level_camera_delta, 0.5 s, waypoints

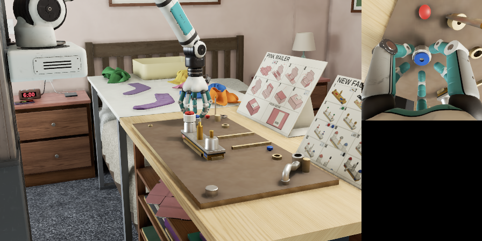R 50 398 1601, 0 100 0, 3 0 -100, 56, tips 0 -36 146, 34 -11 147, 21 29 146, -21 29 147, -34 -11 146. Base. Camera 457, -1 26 97, 100 2 0

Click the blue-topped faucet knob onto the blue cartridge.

R500521500500500500501t500500501i501500500m500501500r500500500l499500500
